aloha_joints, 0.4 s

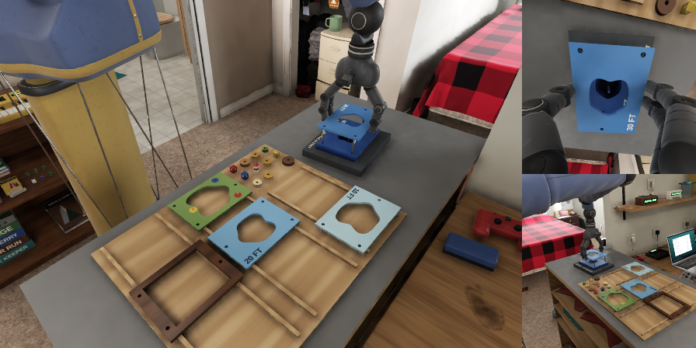R joints 96 6 -111 80 -71 10 -4, 816 110 964, -1 1 -100, -98 20 1, 113, tips 0 -68 177, 15 68 179, -15 68 179. Torso joints 806. Camera 953 -728 1438, -35 69 -63, 91 42 -4
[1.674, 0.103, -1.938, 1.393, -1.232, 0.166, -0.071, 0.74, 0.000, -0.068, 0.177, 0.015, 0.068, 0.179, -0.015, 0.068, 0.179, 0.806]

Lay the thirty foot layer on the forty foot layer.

[1.673, 0.099, -1.953, 1.391, -1.216, 0.168, -0.068, 0.65, 0.000, -0.036, 0.175, 0.015, 0.042, 0.179, -0.015, 0.043, 0.179, 0.807]
